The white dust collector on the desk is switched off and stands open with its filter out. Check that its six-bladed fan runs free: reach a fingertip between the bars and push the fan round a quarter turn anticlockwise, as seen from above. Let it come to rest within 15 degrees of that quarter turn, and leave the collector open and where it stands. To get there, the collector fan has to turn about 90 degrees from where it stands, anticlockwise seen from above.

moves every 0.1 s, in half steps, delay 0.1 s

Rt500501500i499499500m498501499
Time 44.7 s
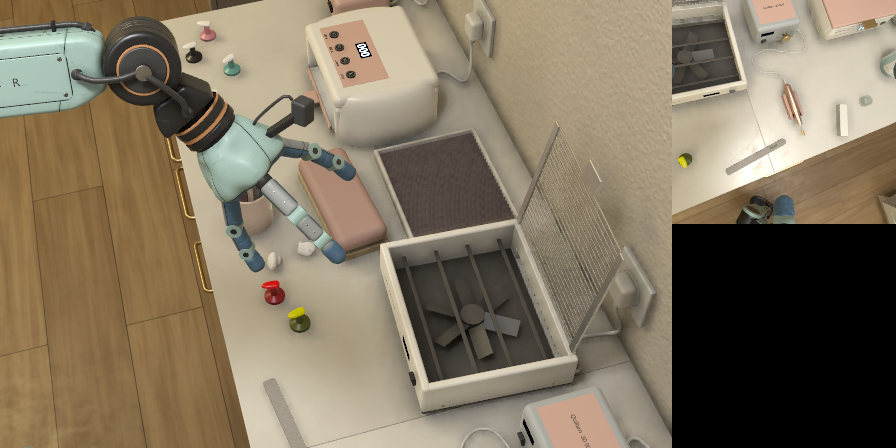C551 R484706416560576477453511412142t500418647i571541647m429541647e360661411

Rt500502500i495497501m486508492
Rt500515504i484491505m483510489
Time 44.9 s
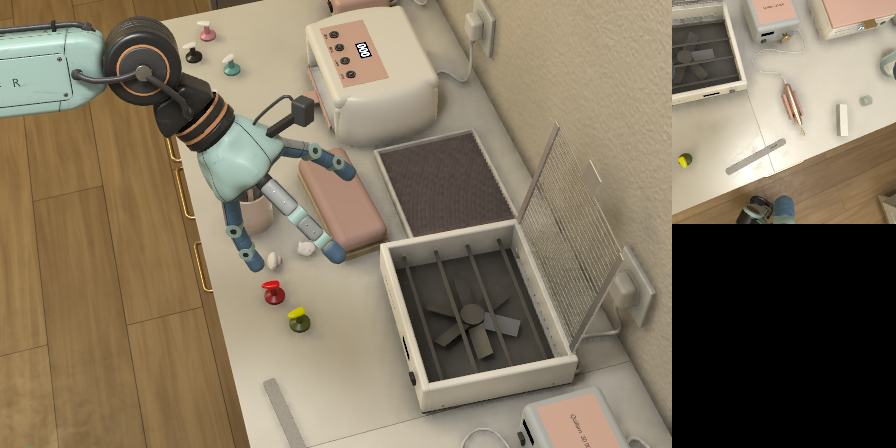C551 R484706416560576477453511412142t500419647i570540647m428541646e361661411

Rt500515504i484491504m483510488
Rt500515503i485492503m485509487
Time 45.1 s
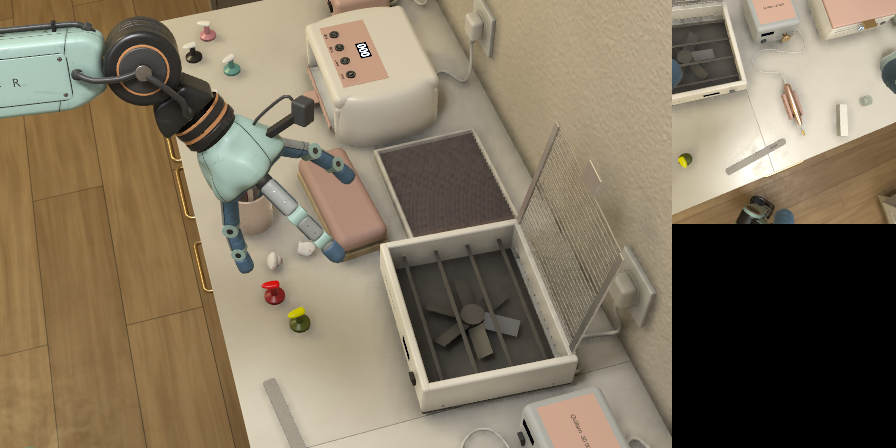C551 R484706416560576477453511412142t500426649i562536649m417548639e361661411

Rt500510501i490494501m488507489
Rt500508501i492495500
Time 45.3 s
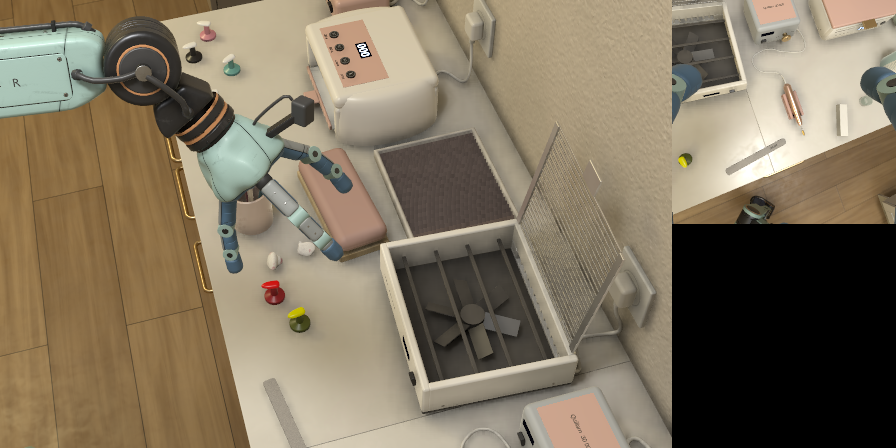C551 R484706416560576477453511412139t500435651i553531651m408553632e360661411

Rt500507500i493496499
Rt500507500i494496499
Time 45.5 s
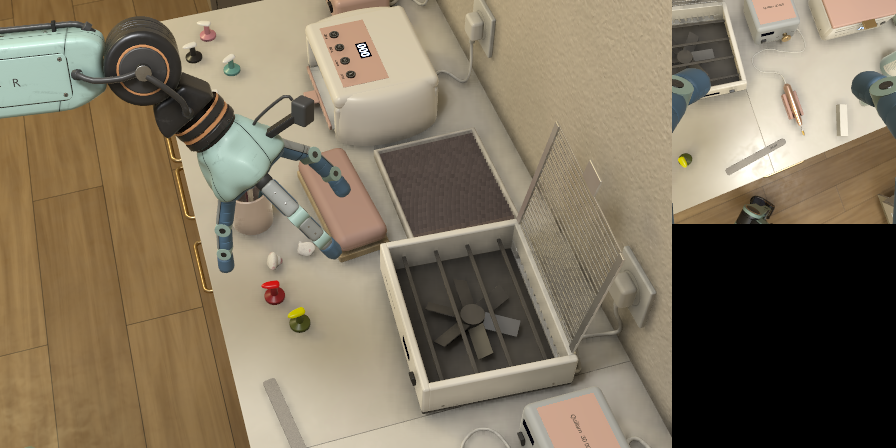C551 R484706416560576477453511412136t500440651i549528651m403556628e360661411

Rt500506499i494497498
Rt500506499i494497498
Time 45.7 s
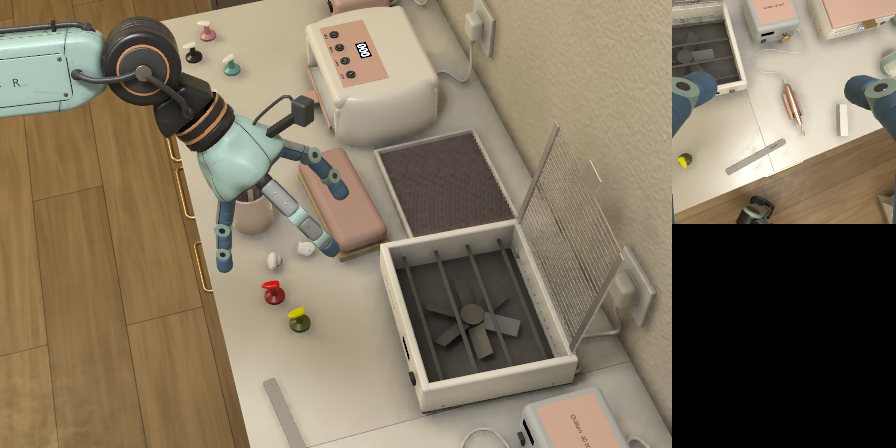C551 R484706416560576477453511412130t500444651i545526650m403556627e360661411

Rt500506499i494497498
Rt500506499i494497498
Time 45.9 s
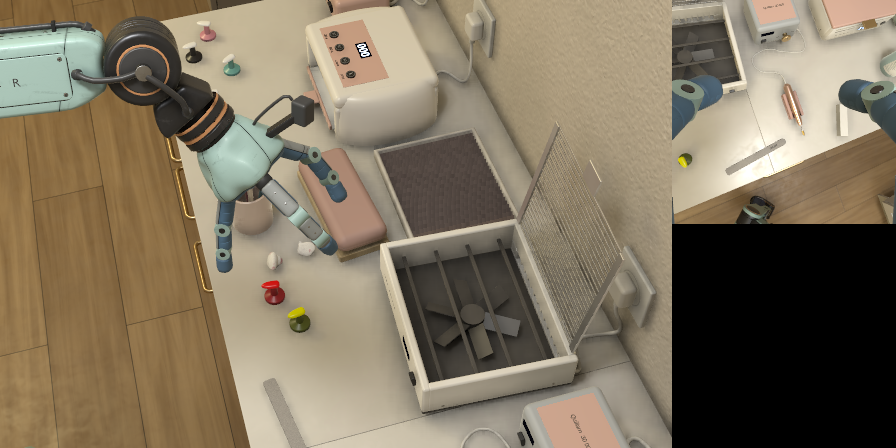C551 R484706416560576477453511412125t500448650i541524649m403556627e360661411

Rt500506498i496497498
R504502502t500506498
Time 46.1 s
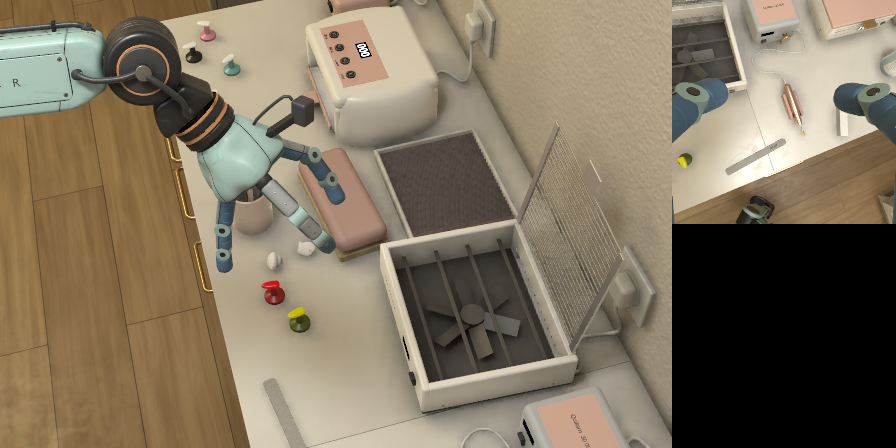C551 R484706416560576477453511412120t500452649i538522648m403556627e360661411

R517508509501498499500t500506497i499499499
R537520522504494499500t500506498
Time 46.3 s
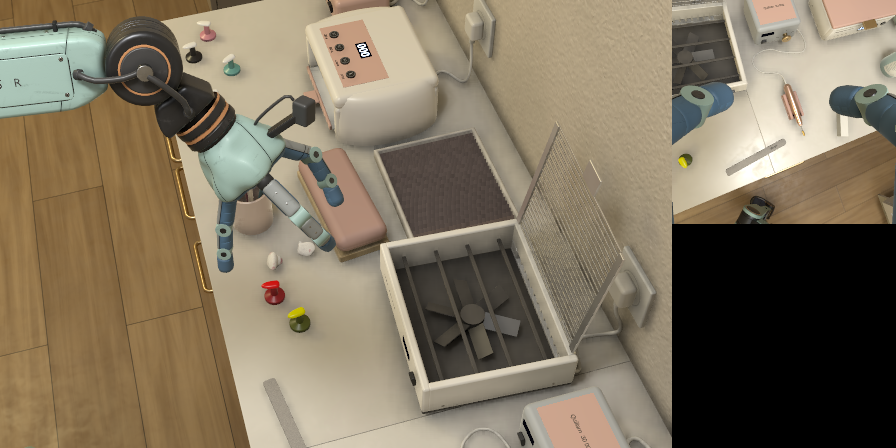C551 R485707416561576477453511412116t500456648i536520647m403556627e361661411

R560536537506490497500t500504498
R580550551507486496500
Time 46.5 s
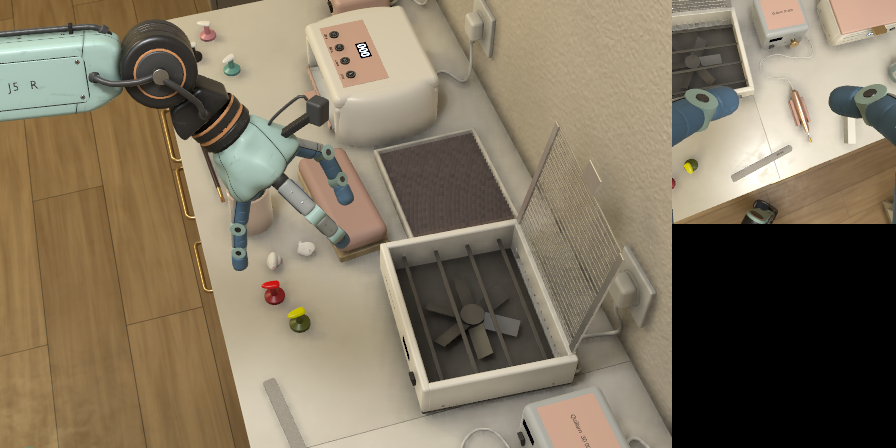C551 R489710419562576481456513411113t500460646i536520647m403556627e364662412

R594564560510484496500
R605578569511482495500t500499500
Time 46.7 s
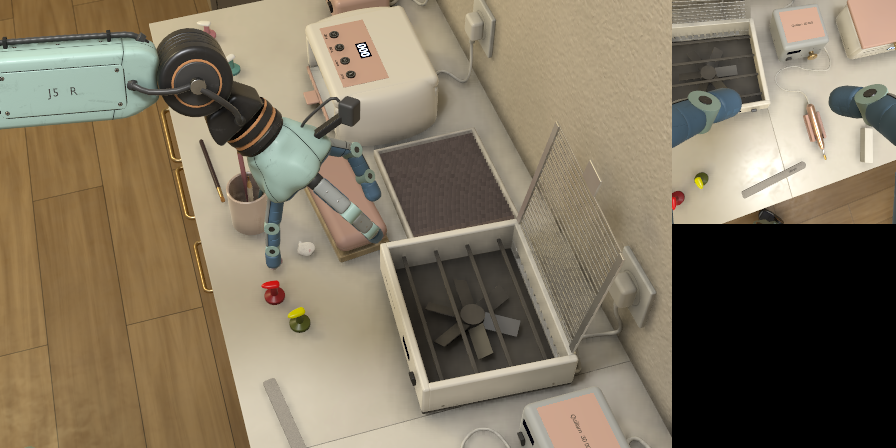C551 R499716425563576486461516409112t500461646i536520646m403556627e372664413

R611592574512482492500
R611602577513482491500
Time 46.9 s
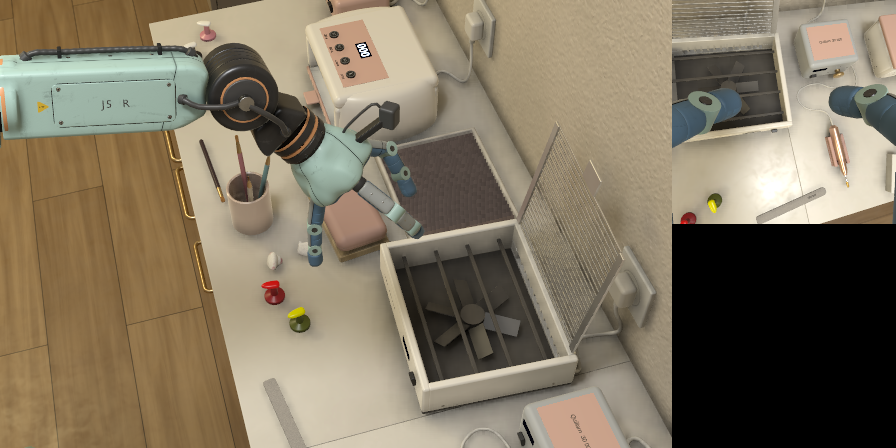C551 R511725433565575493467520408113t500460646i536520646m403556627e382667416

R602606577513482491500t500499501
R592610572513484491500
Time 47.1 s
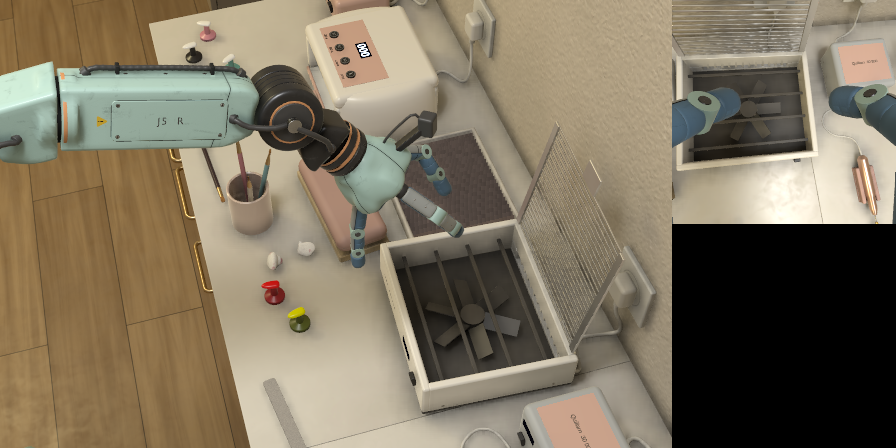C551 R522736442567574501473525407113t500460646i536520646m403556627e394673419

R580606562513488491500
R566598553512490492500
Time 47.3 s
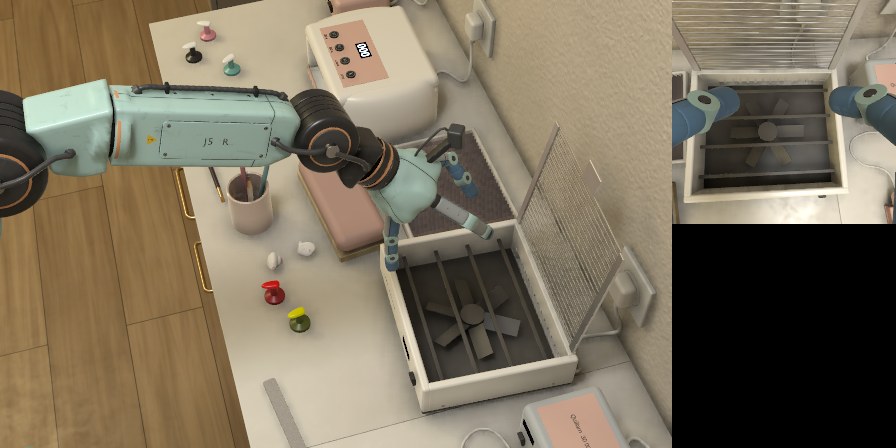C551 R532748449569572507478530407113t500459647i536520646m403556627e404680422

R551582543509492492500
R536566532506494492500
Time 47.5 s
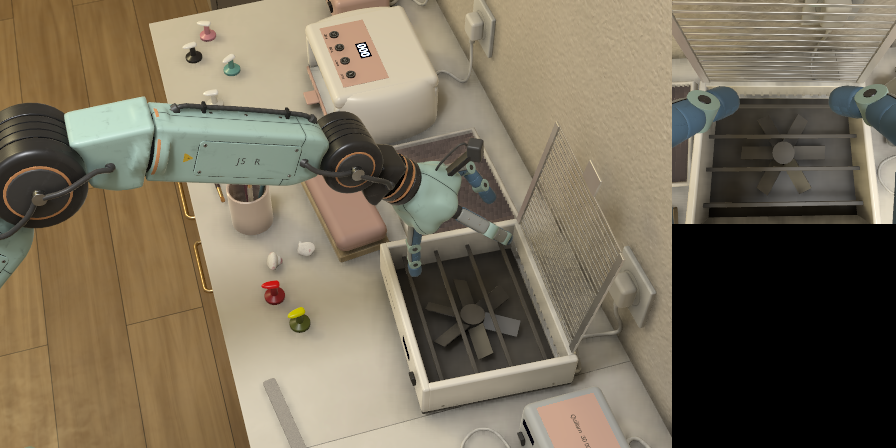C551 R538758455571570512482534408114t500459647i536520646m403556627e412688424

R522542521506496495500
R510520510
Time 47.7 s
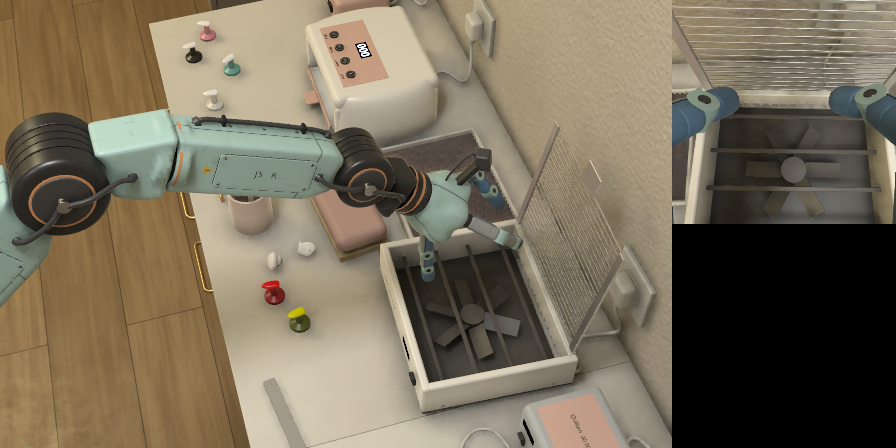C551 R542764458572568514484536408114t500459647i536520646m403556627e416693425

R503506503
hold
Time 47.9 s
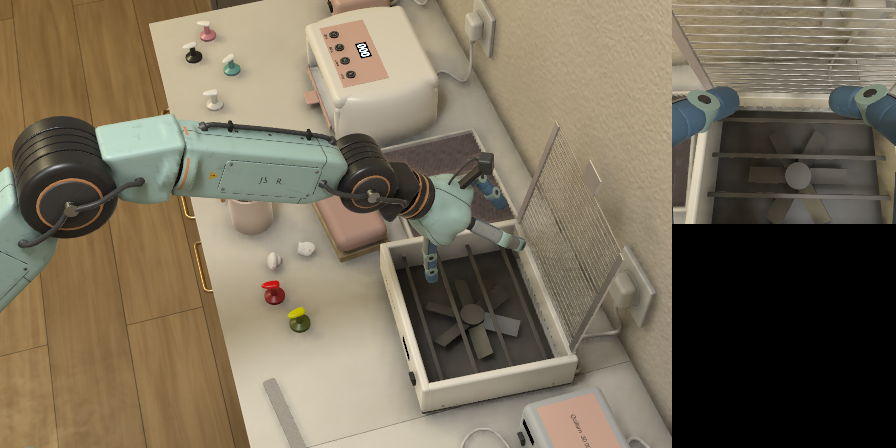C551 R543765459572567516485537408114t500459647i536520646m403556627e418695426

hold
hold
R500510508
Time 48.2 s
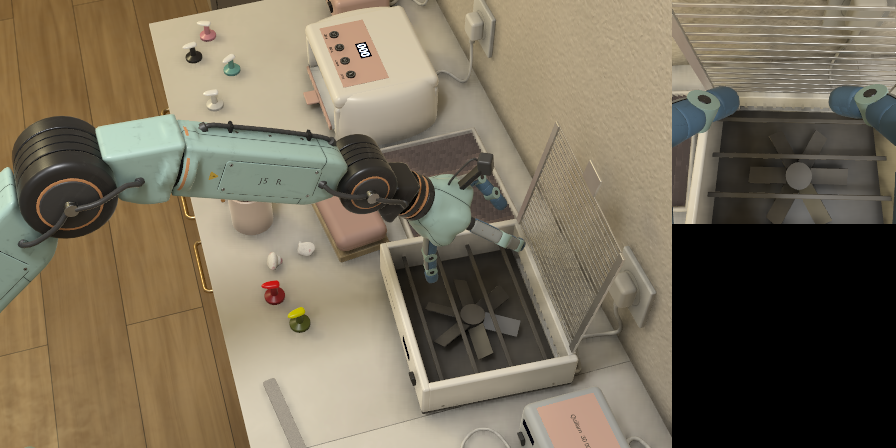C551 R543766459572567516485537408114t500459647i536520646m403556627e418695426

R501524521499498501500
R502544540498494504500
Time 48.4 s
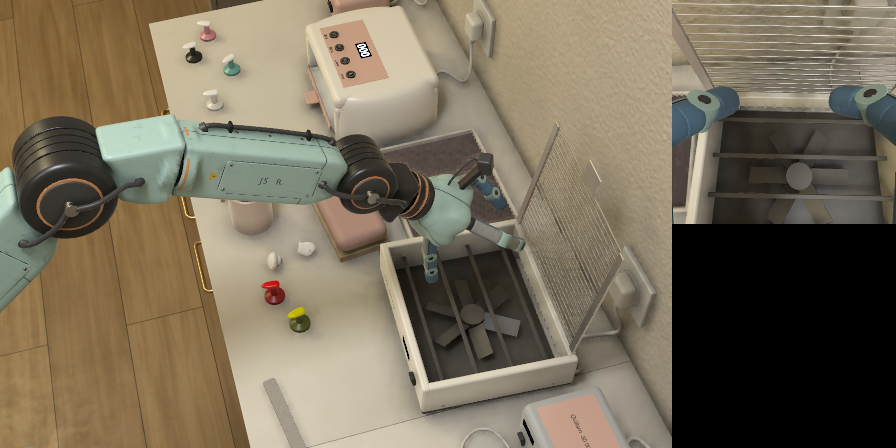C551 R543766459572567516485537408114t500459647i536520646m403556627e418695426

R503558552498492504500
R503566550498492504500
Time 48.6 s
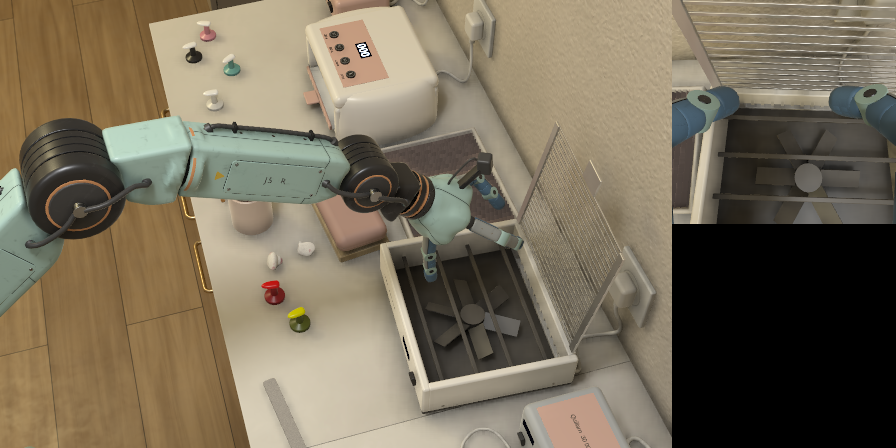C551 R543771463571568517487536408114t500459647i536520646m403556627e420698428

R503564538498494504500
R502560520500496506500
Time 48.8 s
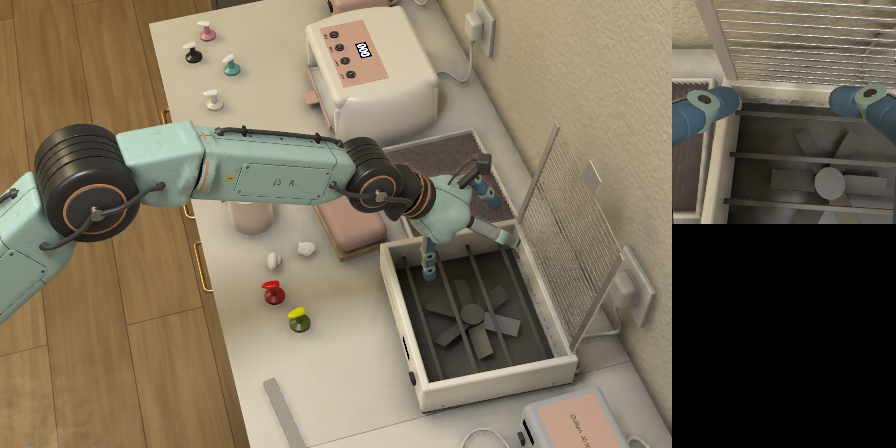C551 R543778469569570518489535407114t500459647i536520646m403556627e422703430

R503554509
R504542499500500503500
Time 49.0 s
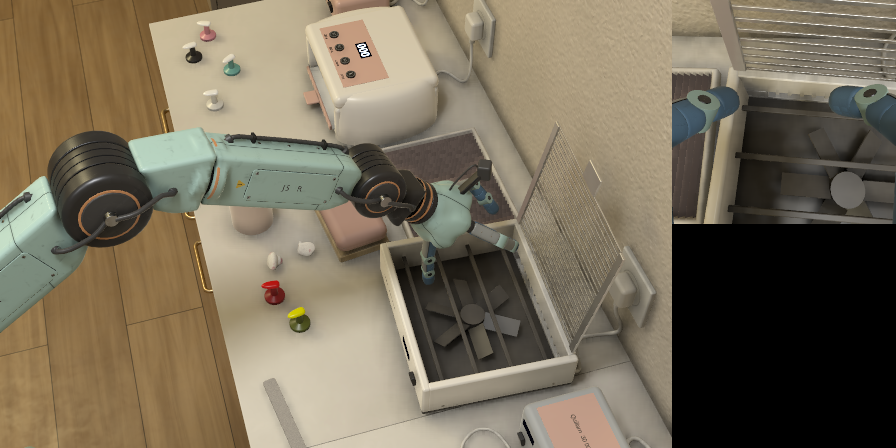C551 R543785472568571519489535407114t500459647i536520646m403556627e424708432

R506526492
R509512483500502500500
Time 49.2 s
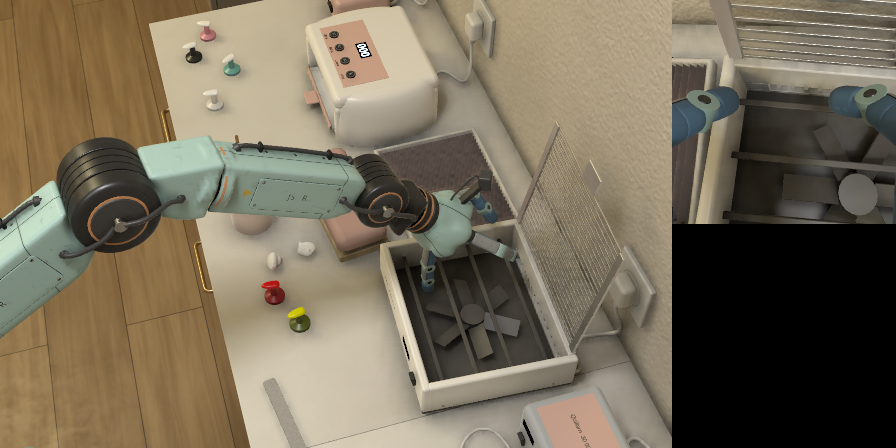C551 R544790472567572519489535407114t500459647i536520646m403556627e426710432

R511502476500504500500
R511498471500506500500
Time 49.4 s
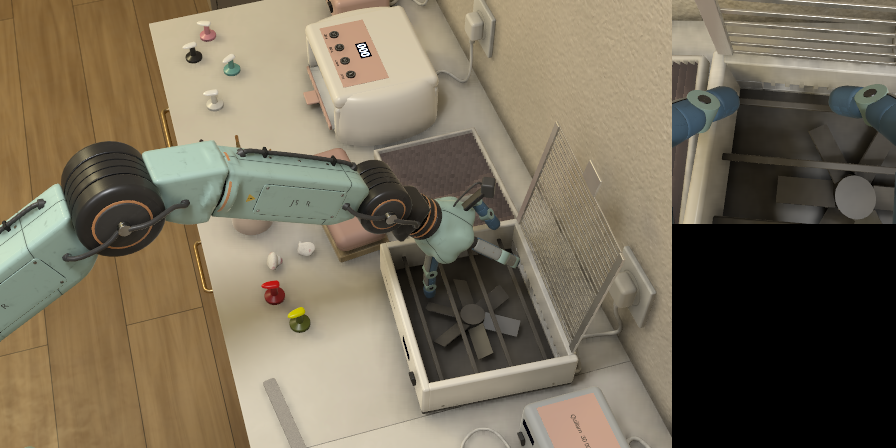C551 R544791470567572518488535407114t500459647i536520646m403556627e427712432

R505500465500506500500
R503502456500508503500
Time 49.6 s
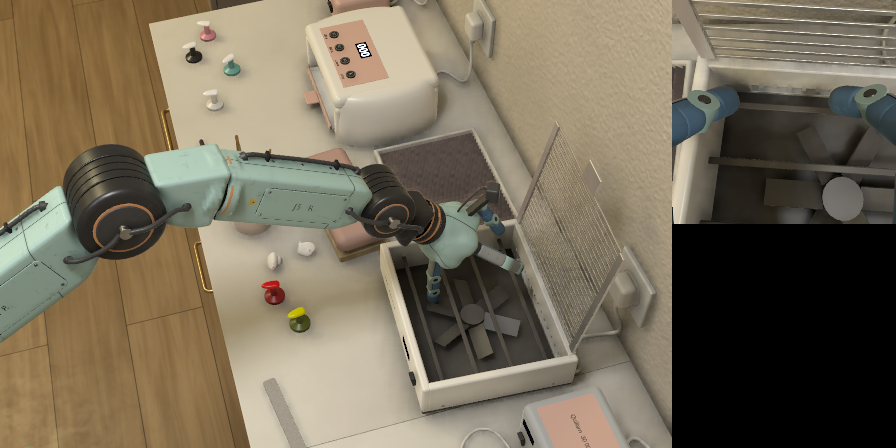C551 R546791467567572517486535407114t500459647i536520646m403556627e427712431

R505500449500508503500
R507502446500510503500
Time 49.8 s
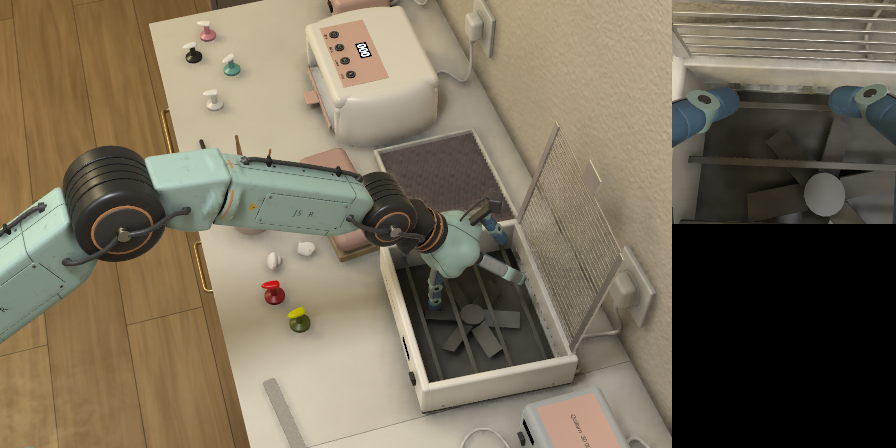C551 R546791462567573515483535408114t500459647i536520646m403556627e427711429

R510502444499510501500
R512502448499508501500
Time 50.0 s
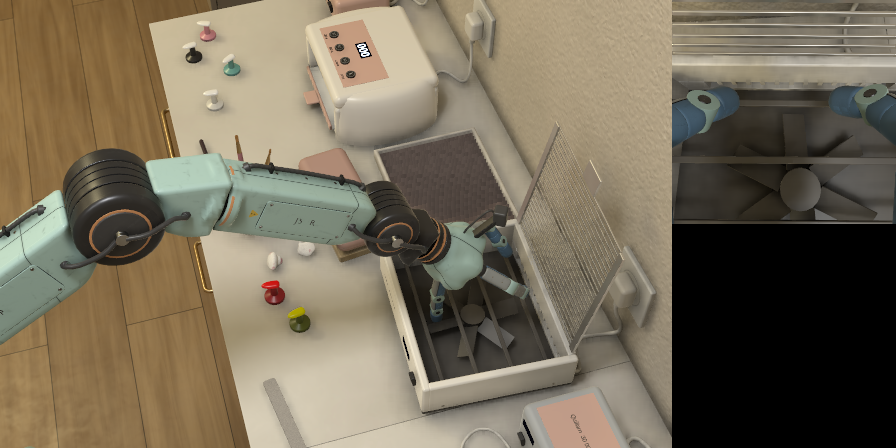C551 R547791456567573513480535408114t500459647i536520646m403556627e428710427

R511500454500508500500
R511500462500506500500
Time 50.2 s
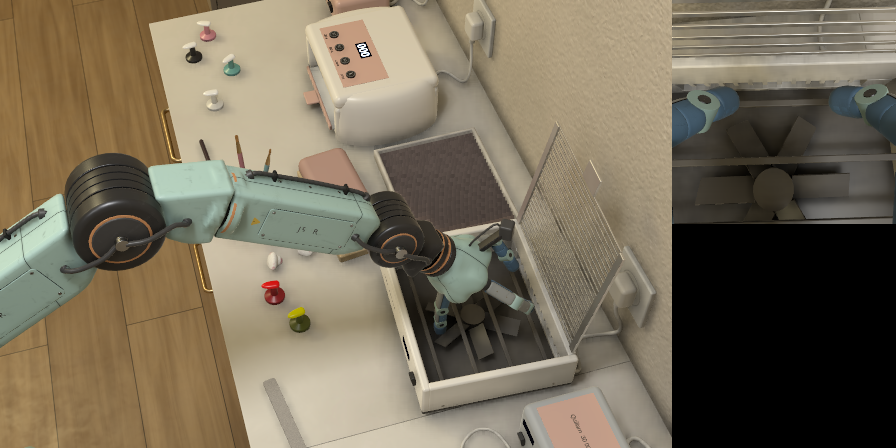C551 R548792450567574510477534409114t500459647i536520646m403556627e429710425

R511500468500506500500
R511500473
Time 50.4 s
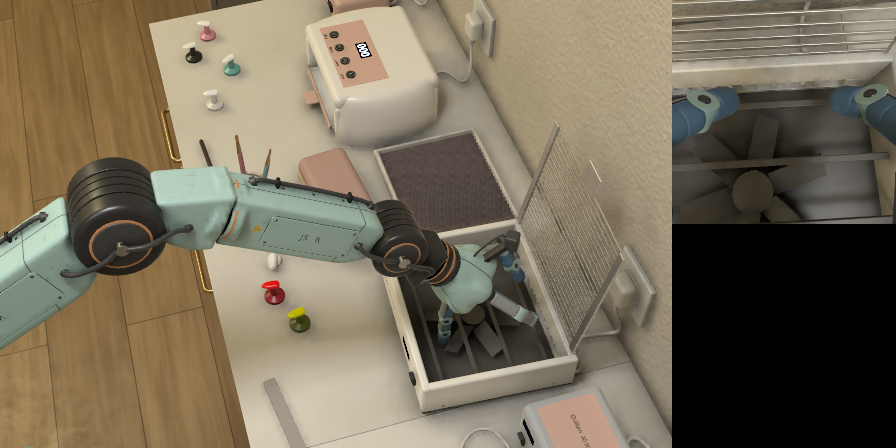C551 R549792446567573509475534409114t500459647i536520646m403556627e429710423

R508496482499504499500
R502486490500502497500
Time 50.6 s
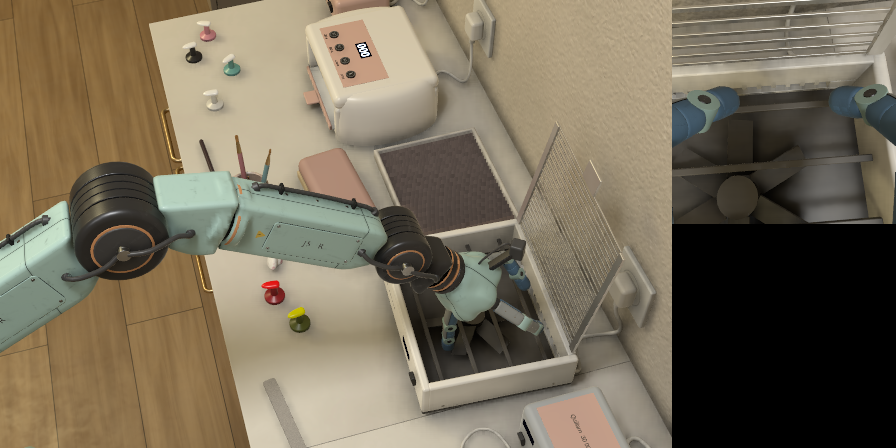C551 R550792443567573508473534410114t500459647i536520646m403556627e430710422

R496470498500500497500
R489446505500498494500
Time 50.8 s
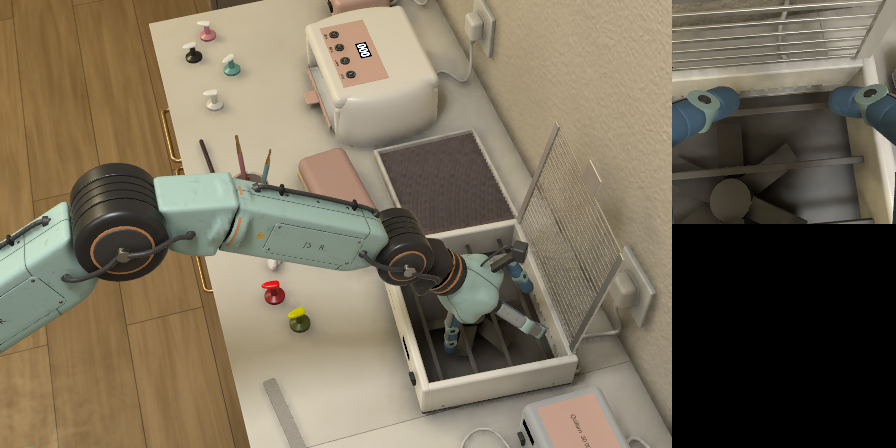C551 R551790442568573507473534410114t500459647i536520646m403556627e430709422

R483428511500498494500
R480418519500496494500
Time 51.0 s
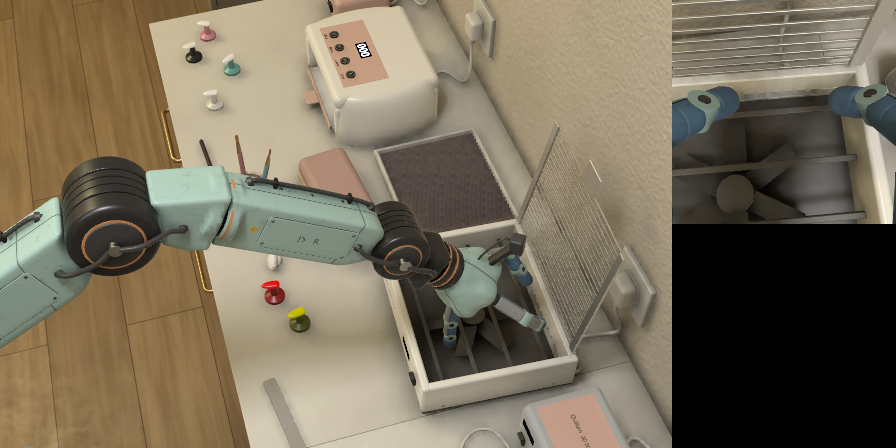C551 R550785442569572508474535410114t500459647i536520646m403556627e427705422

R478422523502496493500
R482440519500496494500
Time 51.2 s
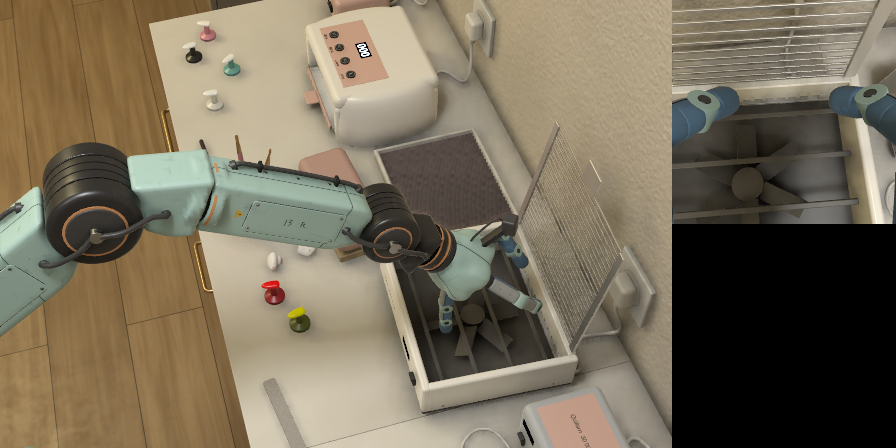C551 R548776444571570509476536410114t500459647i536520646m403556627e424700422

R490462512500498497500
R497484506
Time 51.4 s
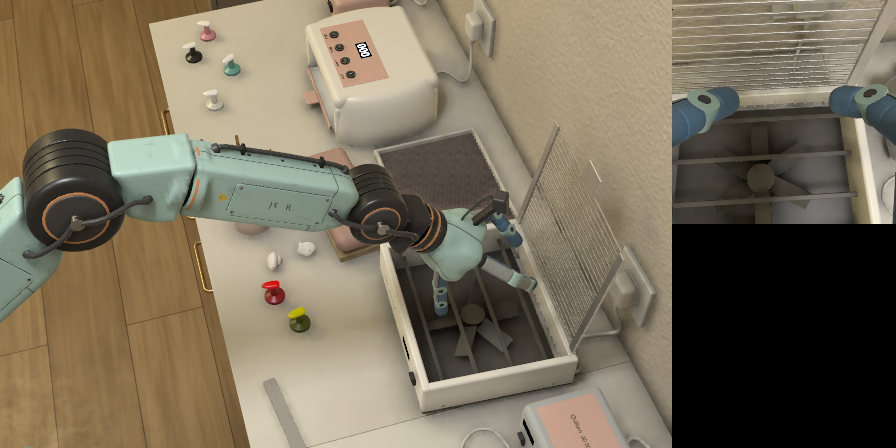C551 R546769446573568510478536409114t500459647i536520646m403556627e420696422

R500496503
hold
